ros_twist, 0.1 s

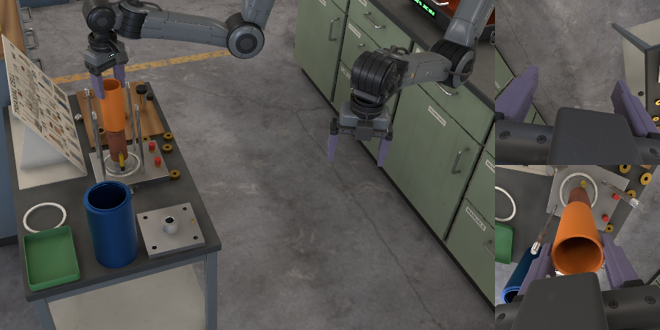R 204 -675 310, 0 0 -100, -84 54 0, 58. L 460 -55 382, 0 0 -100, 0 -100 0, 94. Base. Camera 1417 -209 1191, -74 -6 -67, -11 99 4

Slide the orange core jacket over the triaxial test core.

right_twist: {linear: {x: -0.014, y: -0.002, z: -0.003}, angular: {x: 0.00, y: 0.00, z: 0.00}}
right_gripper: {position: 0.049}
left_twist: {linear: {x: 0.000, y: 0.000, z: 0.000}, angular: {x: 0.00, y: 0.00, z: 0.00}}
left_gripper: {position: 0.094}
cmd_vel: {linear: {x: 0.000, y: 0.000}, angular: {z: 0.00}}
